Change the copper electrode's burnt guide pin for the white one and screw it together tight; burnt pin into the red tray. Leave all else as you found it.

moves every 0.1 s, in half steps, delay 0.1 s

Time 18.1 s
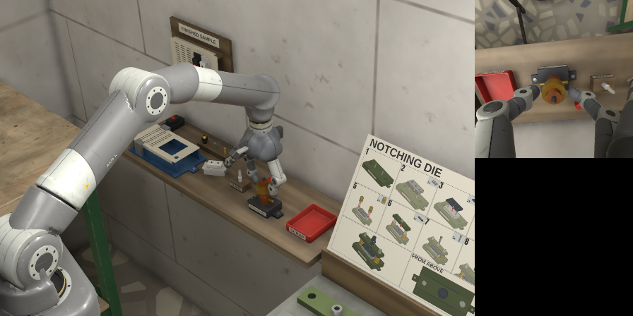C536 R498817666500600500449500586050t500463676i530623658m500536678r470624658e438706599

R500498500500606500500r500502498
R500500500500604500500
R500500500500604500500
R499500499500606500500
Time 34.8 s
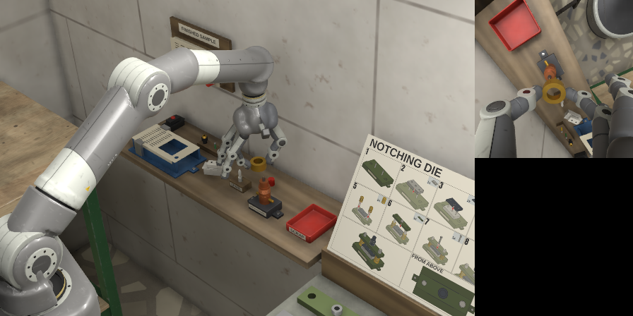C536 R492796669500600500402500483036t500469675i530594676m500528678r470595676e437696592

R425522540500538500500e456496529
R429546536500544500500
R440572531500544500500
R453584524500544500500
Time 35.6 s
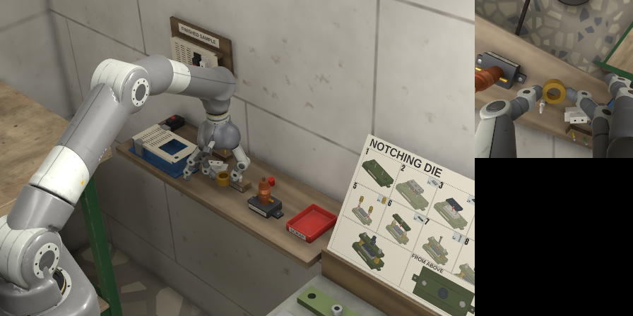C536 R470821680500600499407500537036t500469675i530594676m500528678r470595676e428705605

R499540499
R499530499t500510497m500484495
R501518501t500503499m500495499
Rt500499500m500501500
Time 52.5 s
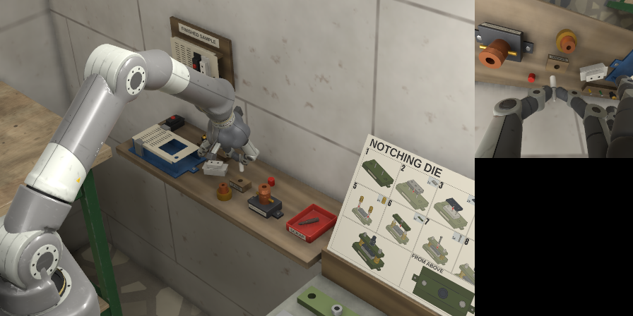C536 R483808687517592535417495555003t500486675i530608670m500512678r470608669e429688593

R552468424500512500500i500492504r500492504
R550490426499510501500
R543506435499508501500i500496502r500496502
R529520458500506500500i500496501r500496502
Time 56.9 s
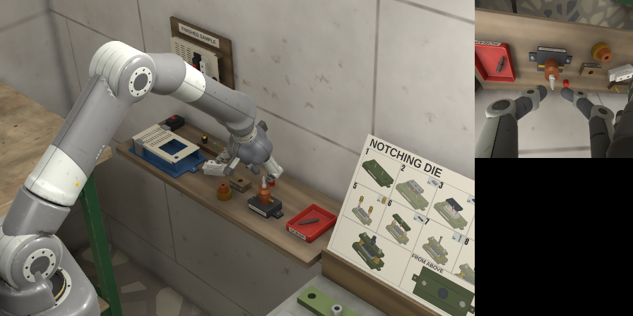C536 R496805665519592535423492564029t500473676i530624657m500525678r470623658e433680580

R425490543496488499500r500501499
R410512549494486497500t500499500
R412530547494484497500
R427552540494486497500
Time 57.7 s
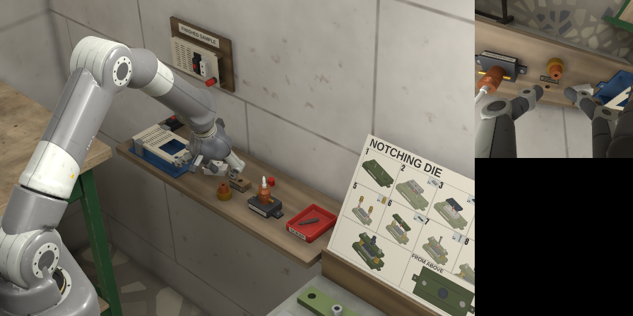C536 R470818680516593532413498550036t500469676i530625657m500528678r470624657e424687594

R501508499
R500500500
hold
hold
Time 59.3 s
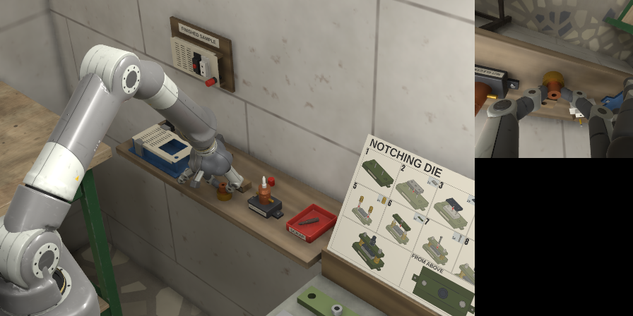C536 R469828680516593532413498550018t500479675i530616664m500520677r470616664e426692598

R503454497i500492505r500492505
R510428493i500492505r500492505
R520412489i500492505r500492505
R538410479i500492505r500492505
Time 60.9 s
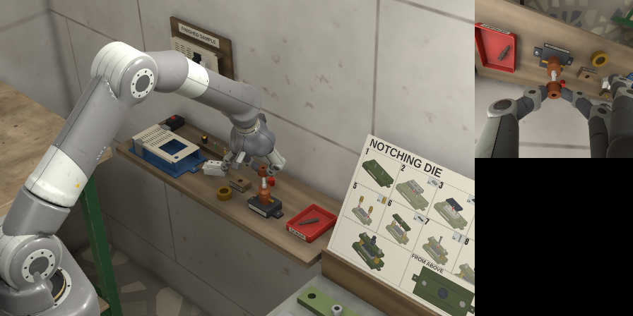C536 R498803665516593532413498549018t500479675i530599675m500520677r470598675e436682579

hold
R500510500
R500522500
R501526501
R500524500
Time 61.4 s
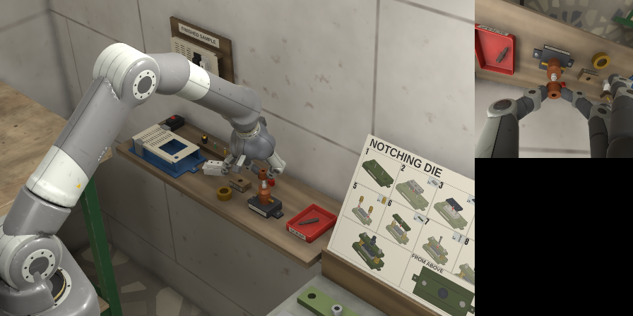C536 R498807665516593532413498549018t500479675i530599675m500520677r470598675e437683580

R499522499
R499522499
R500522500
R500520500t500508497m500488496r500499500
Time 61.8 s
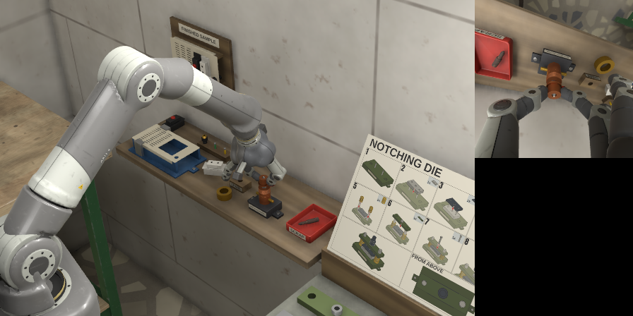C536 R498812665516593532413498549018t500479675i530599675m500520677r470598675e439686581

R500512500t500503499m500496499
Rt500499500m500501500r500501500
R500500500t500498500m500502500r500501500
Rt500496500m500503500
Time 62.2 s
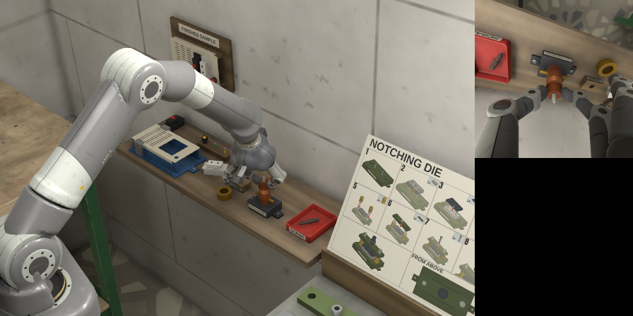C536 R498814665516593532413498550021t500478675i530599675m500522678r470598675e440687582

Rt500496500m500503500
Rt500494500i500512492m500505500r500513492
Ri500515491r500519488
R500498500i500516490r500520487
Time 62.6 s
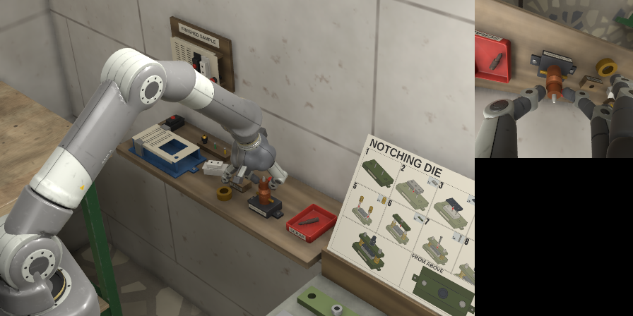C536 R498814665516593532413498549030t500473675i530605671m500526678r470604672e440687582

R500480500i500513490r500514489
R500458500t500495500i500507494m500505500r500508493
R496450501t500489500m500510500r500505495
R489452506499500501500i500503497
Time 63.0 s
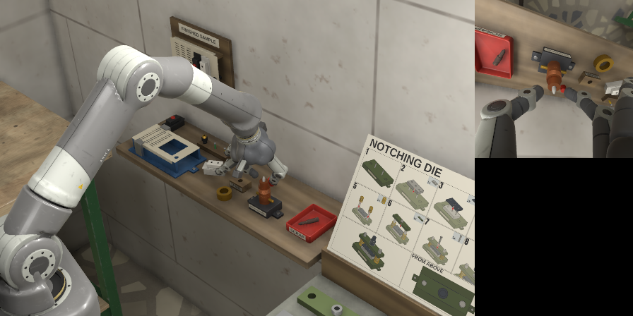C536 R498808665516593533413498550038t500469676i530617663m500530678r470622659e439685581

R467466518493500504500i500505496r500502498
R447480532487498504500
R427502543480494505500
R420518547476494510500i500505495
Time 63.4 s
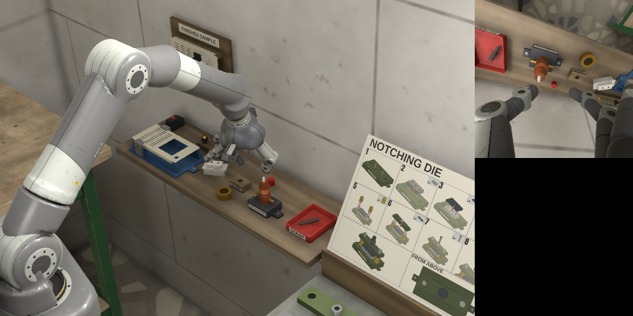C536 R487802671512596525412499548054t500460676i530621660m500537678r470624657e431683585

R425538546473494512500
R436554540474494511500i500503497
R452570531477494508500i500505496e489574566
R467576521480494508500e497578557
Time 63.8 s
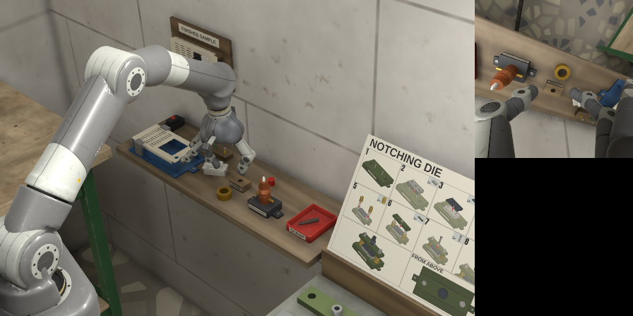C536 R472814679503600506410500544054t500460676i530622660m500537678r470624657e428696600

R483566511489496506500i500503497e505562537
R497548503496500504500e507540518
R499524499499500501500
R499508499
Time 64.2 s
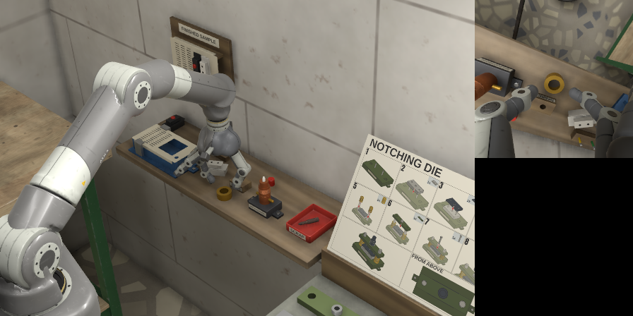C536 R470824681500600500410500543054t500460676i530624657m500537678r470624657e428706605

hold
hold
hold
hold
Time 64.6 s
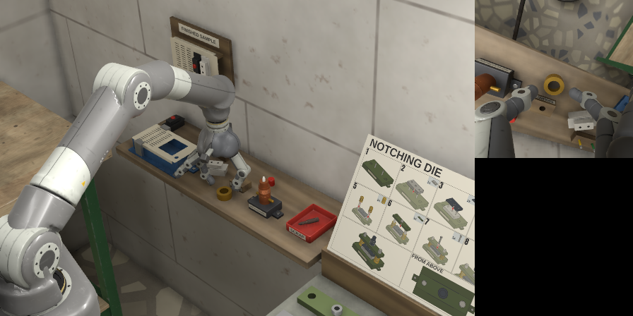C536 R470825681500600500409500542054t500460676i530624657m500537678r470624657e428707606

R500516500
R501530501t500504500m500496500
R501536501t500507500m500494500
R500530500t500507499i500498502m500489498r500499502
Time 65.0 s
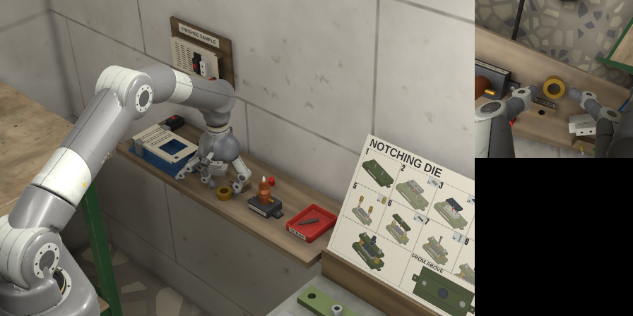C536 R470830681500600500409500542048t500463676i530625657m500534678r470624657e429710607

R499518499t500502500i500501500m500498500r500501500
Rt500504501m500497501
Rm500503501
Rt500504500
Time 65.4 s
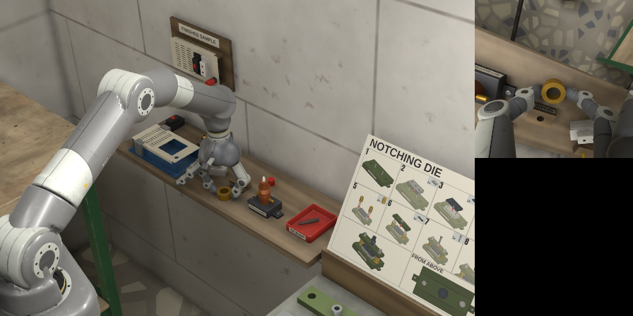C536 R470832681500600500409500542040t500467676i530625657m500530678r470625656e429711607

Rt500508497i500499501m500486496r500498502
Rt500518493i500496504m500469489r500495505
R500496500t500525490i500492507m500459482r500491508
R500478500500498500500t500523491i500491507m500463484r500491507
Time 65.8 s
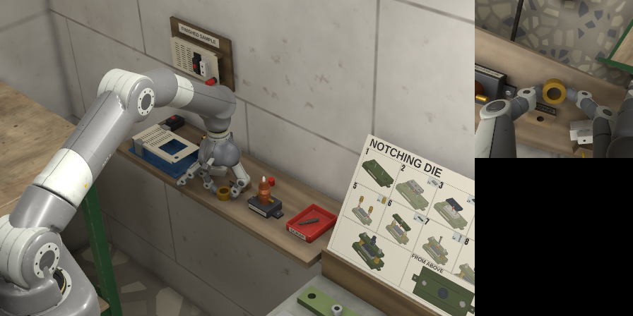C536 R470832681500600500409500542035t500470675i530620661m500528677r470620661e429711607

R501456499500494500500t500522492i500492506m500465485r500492506
R509430494500482500500t500521493i500492506m500467487r500492506
R516412490500468500500t500520494i500492505m500469488r500492505
R530408485501456501500t500519494i500493505r500492505
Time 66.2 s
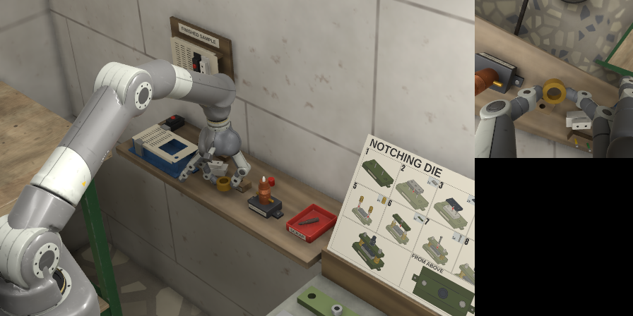C536 R472818680500600500404500529035t500470675i530610669m500528677r470610669e429703603

R544414476500448500500t500518494m500470489
R558428468499444501500i500496502m500472489r500494503
R570444462499444501500t500517495i500501500m500472490r500494503
R578466460500448500500i500501499m500473490r500494503
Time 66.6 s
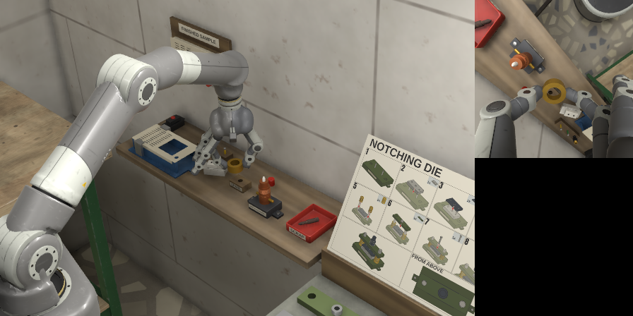C536 R482804675500600500400500493035t500470675i530604672m500528677r470603673e433698597

R577486458500456500500i500497501r500495503
R563504467500470500500i500496502r500495502
R543520478500482500500i500495502r500497501
R520532489500492500500i500495502m500474491
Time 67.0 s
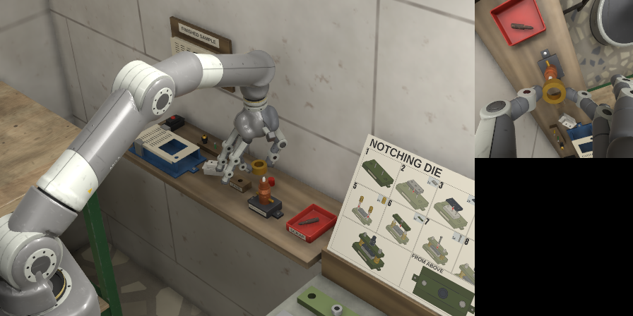C536 R497802666500600500407500464035t500470675i530602673m500528677r470596676e443700590

R506538497t500517495i500495502r500499500
R500538500499500499500i500495502
R500534500
R500520500
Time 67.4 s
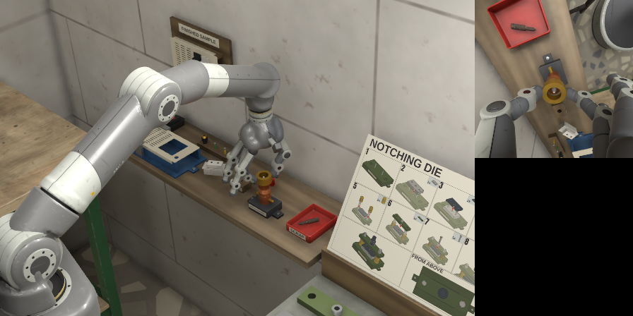C536 R498811666500600500407500462035t500470675i530596676m500528677r470595676e445704592

Rt500516495m500475491
hold
R499500499
hold
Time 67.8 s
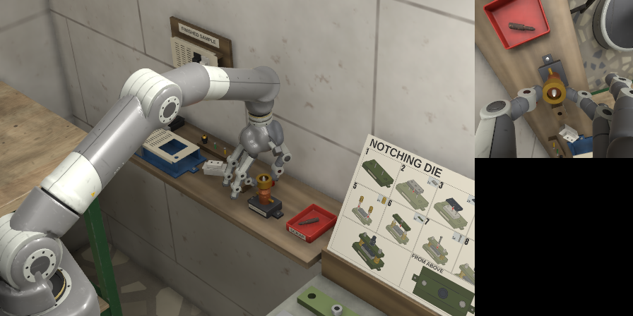C536 R498812666500600500407500463035t500470675i530595676m500528677r470595676e445704592

hold
R500500500
R500502500
R500504500
R500504500
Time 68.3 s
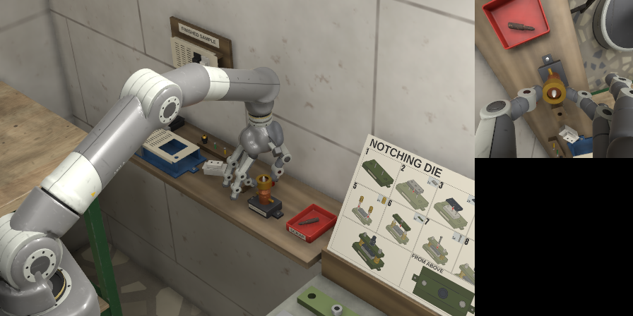C536 R498812666500600500407500463035t500470675i530595676m500528677r470595676e445705592

R500504500
hold
R500502500
R500502500
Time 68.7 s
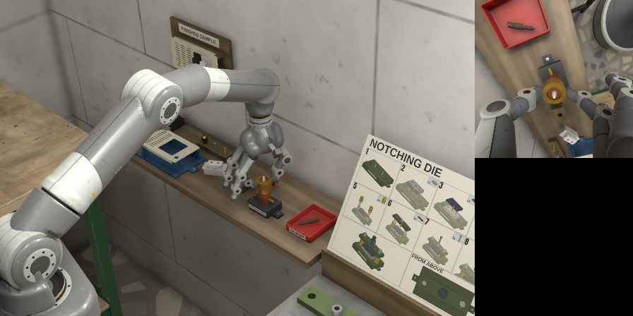C536 R498813666500600500407500463035t500470675i530595676m500528677r470595676e445705592

R500504500
R500504500
R499504499
R499504499
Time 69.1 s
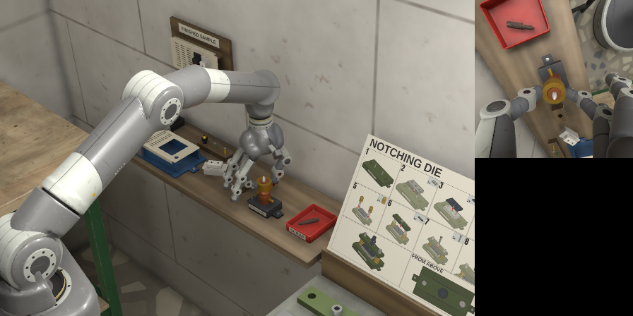C536 R498814666500600500407500463035t500470675i530595676m500528677r470595676e445706592

hold
hold
hold
R500502500
R500506500500504500500
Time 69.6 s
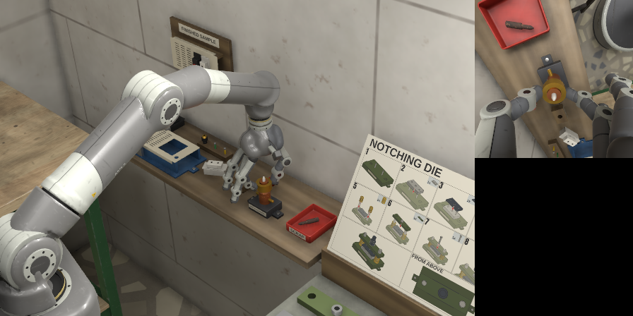C536 R498815666500600500407500463035t500470675i530595676m500528677r470595676e446706592

R500506500500522500500
R500500500500548500500
R500500500500576500500
R500500500500596500500e479496518
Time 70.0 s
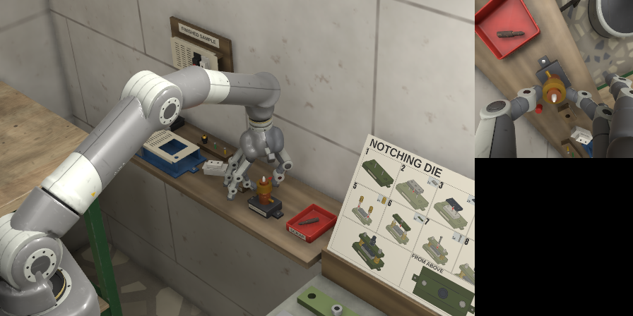C536 R498816666500600500400500497035t500470675i530595676m500528677r470595676e444706594

R501500499500606500500
R501500499500608500500
R501500499500608500500
R501500499499606499500
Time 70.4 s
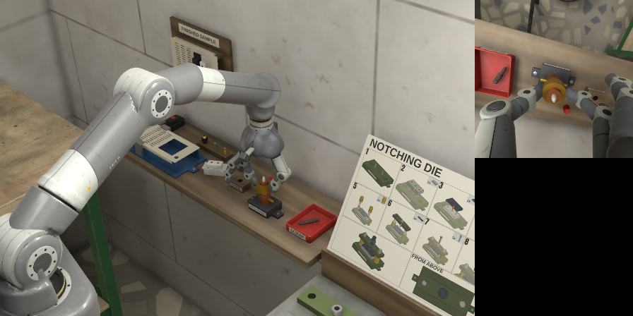C536 R498816666499600500430499571035t500470675i530595676m500528677r470595676e440706598

R500500500499606499500
R501500499500608500500
R501500499500608500500
R501500499500608500500e471506522
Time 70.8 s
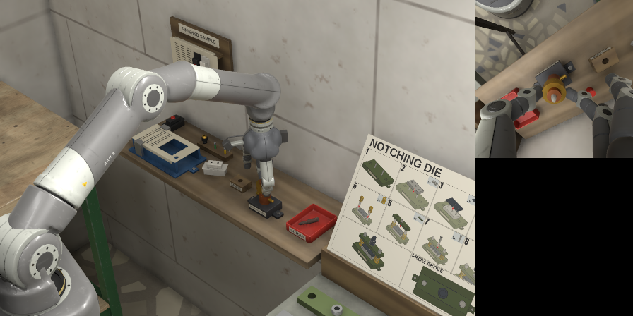C536 R498816666499600500504500600035t500470675i530595676m500528677r470595676e435706601

R501500499500608500500
R500500500499606499500
R499500499500608500500
R499500499500608500500
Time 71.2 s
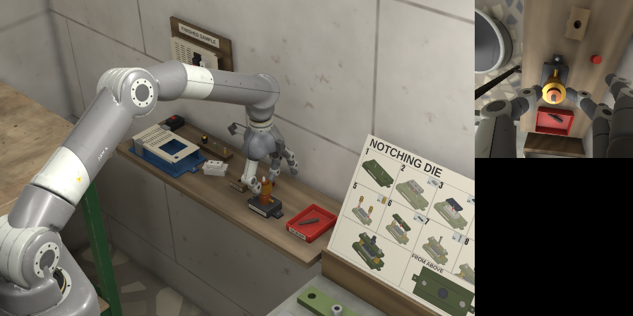C536 R498816665500600500576500565035t500470675i530595676m500528677r470595676e430708606

R500500500500606500500
R500500500500606500500
R499500499500608500500
R500502500500608500500
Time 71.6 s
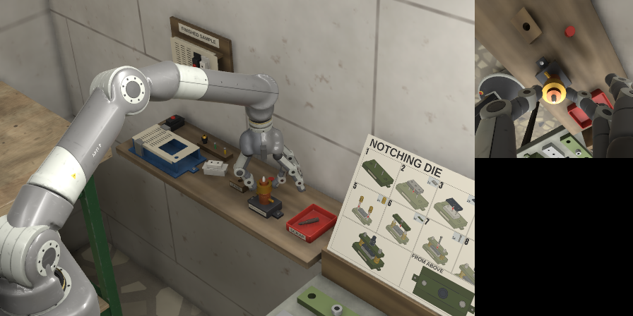C536 R498816665500600500599500488035t500470675i530595676m500528677r470595676e425710610

R500500500500608500500
R500500500500606500500e476524521
R500502500500606500500
R500500500500608500500
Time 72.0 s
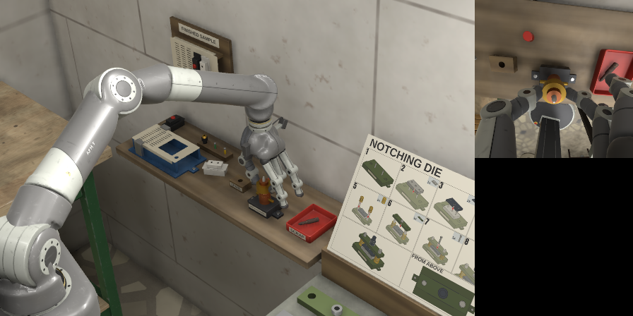C536 R498816666500600500559500419035t500470675i530595676m500528677r470595676e420715614

R500500500500608500500
R500500500500608500500
R500500500500608500500
R500500500501606501500
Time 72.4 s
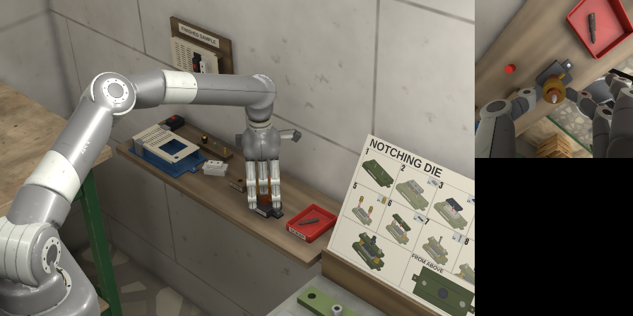C536 R498816666500600500480500402035t500470675i530595676m500528677r470595676e416720617

R500500500501606501500e484532515
R500502500500608500500
R500500500499608499500
R500500500500604500500t500512497m500481494
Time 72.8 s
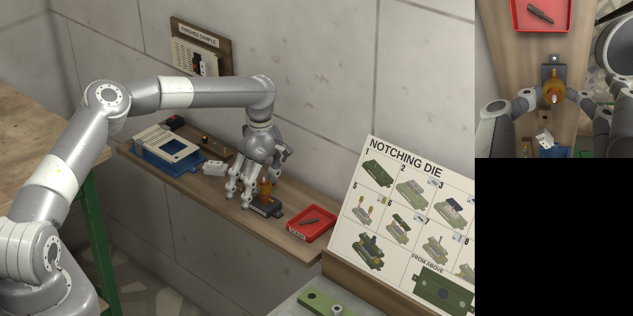C536 R498816666500600500414500448035t500470675i530595676m500528677r470595676e413727620

R500502500500584500500t500504499m500493498
R500502500500560500500t500499500m500501500
Rt500498500m500502500
R501502499500496500500t500497500m500503500
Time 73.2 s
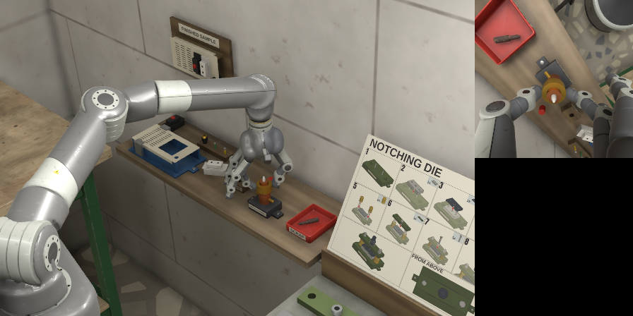C536 R498816666500600500400500492039t500468675i530595676m500530678r470595676e412730621

R501500499500470500500t500496500m500504500
R501498499500448500500t500495500i500514493m500504500r500514493
R500498500500422500500i500517491r500517491
R500500500500404500500i500516490m500502500r500517490
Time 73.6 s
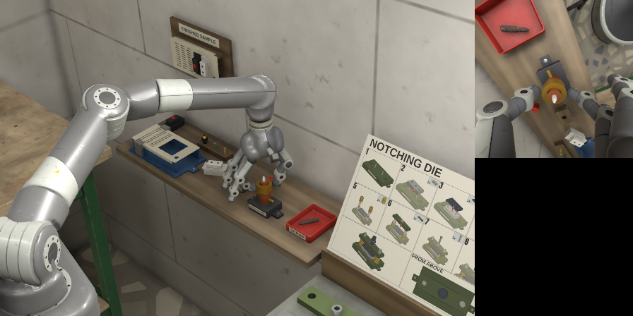C536 R498816666500600500411500455048t500463676i530606671m500534678r470606671e413727620

R500500500500396500500i500516489r500516489e510476490
R500500500500394500500i500513490r500513490
R500500500500394500500i500509493r500509493
R501498499500394500500i500503497r500505496
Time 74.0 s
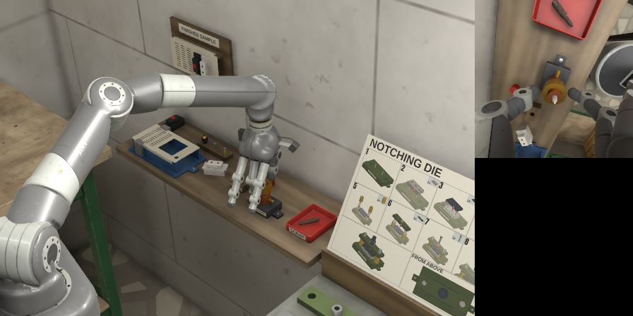C536 R498816666500600500471500404050t500462676i530621660m500535678r470622659e416721618

R500498497500394500500i500505496
R499500499501394501500e514478486
R500500500500394500500i500503497
R500500500500394500500
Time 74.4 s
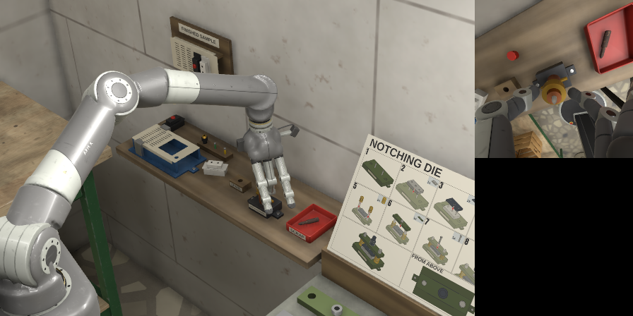C536 R498816666500600500550500413050t500462676i530625657m500535678r470625657e420716614

R500500500500394500500
R501498499500394500500
R500500500500394500500
R500500500500394500500
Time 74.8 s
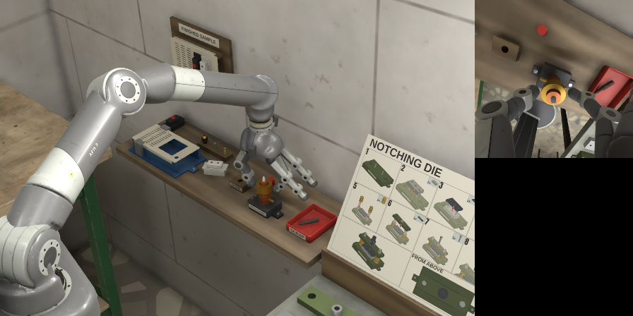C536 R498816666500600500598500478050t500462676i530625657m500535678r470625657e425711610

R499500499500394500500
R499498499500394500500e519486485
R499500499500396500500
R501500499500396500500
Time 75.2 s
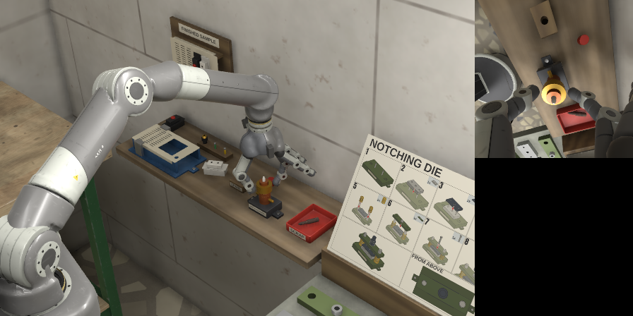C536 R498816666500600500583500555050t500462676i530625657m500535678r470625657e429708606

R503498500500394500500
R501500499500394500500
R499500499500394500500
R500500500500394500500
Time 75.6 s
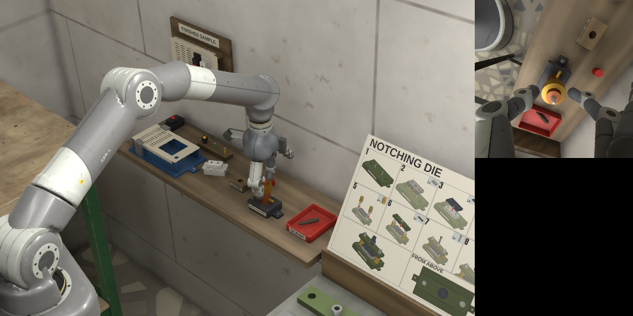C536 R498816666500600500516500599050t500462676i530625657m500535678r470625657e434706602

R500500500500394500500e517500489
R500500500500394500500
R500500500499394499500
R501500499500396500500
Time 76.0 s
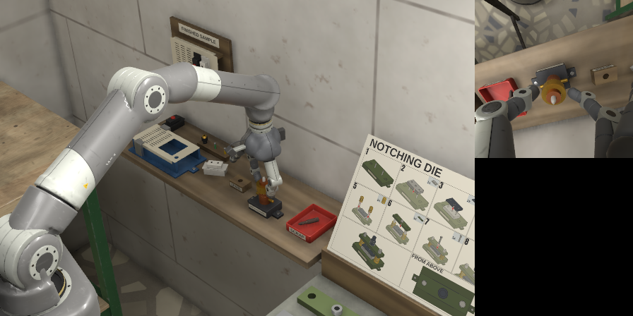C536 R498816666500600500439500579050t500462676i530625657m500535678r470625657e438706599

R501500499500396500500
R500500500500394500500
R497500500500394500500
R499500499500398500500t500504500m500497500
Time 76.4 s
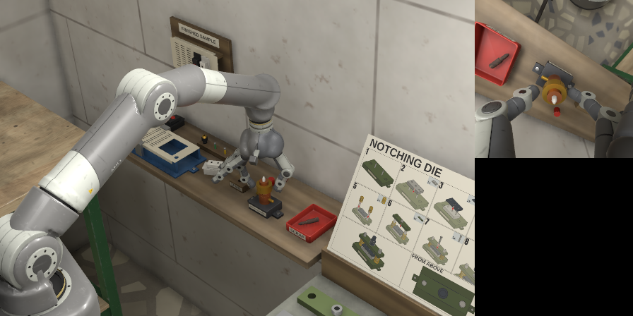C536 R498816666500600500402500519050t500462676i530625657m500535678r470625657e442706595

R501500499500416500500m500496500
R500500500500440500500t500504500m500496500
R499500501500470500500t500504500m500496500
R500500500500492500500t500504500m500496500
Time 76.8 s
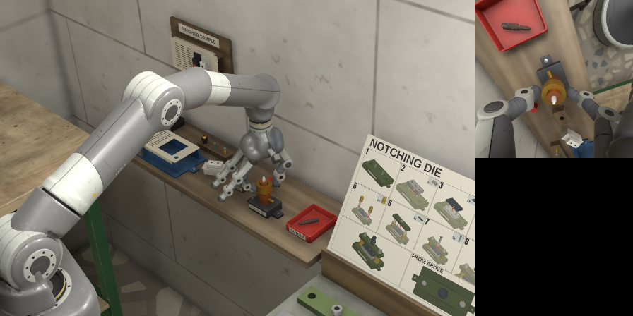C536 R498816666500600500407500464042t500466676i530625657m500531678r470625657e446706592

Rt500500501m500499500
Rt500511497i500496504m500483495r500498502
R500500500500504500500t500521492i500493506m500468487r500494505
R500498500500522500500t500527489i500493506m500461482r500491508
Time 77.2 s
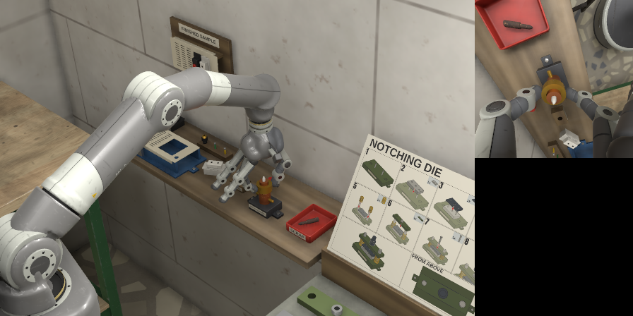C536 R498817666500600500407500464035t500469675i530622659m500528677r470622659e446706592

R501498499500548500500t500524491i500492506m500465485r500492507
R500498500500576500500t500523492i500492506m500465486r500492506
R500496500500598500500t500522493i500492506m500466487r500492505e477496520
R500498500500606500500t500521493i500492505m500467487r500495504
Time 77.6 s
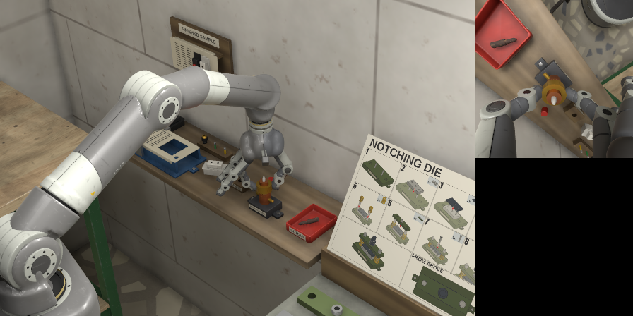C536 R498817666499600500401499517034t500470675i530612667m500528677r470609670e443706595

R500498500499608499500i500492505m500468487
R500498500499608499500t500519494i500492505m500470489r500502499
R501498499500608500500t500518494i500492505m500472489
R501498499500606500500i500494503m500473490
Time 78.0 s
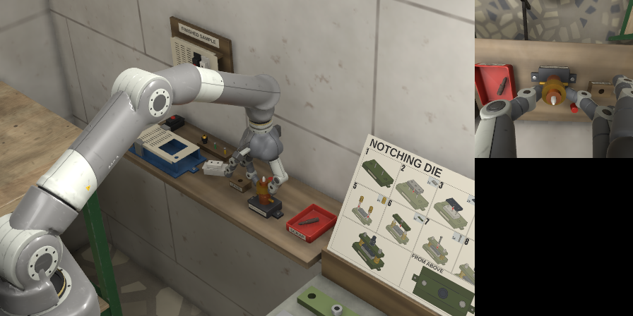C536 R498817666500600500446500584035t500470675i530603673m500528677r470608670e439706599

R500498500500606500500t500517495
R500498500499608499500i500498501m500474491
R501498499499608499500i500497501
R501498499500608500500t500517495m500475491r500501499e474508522
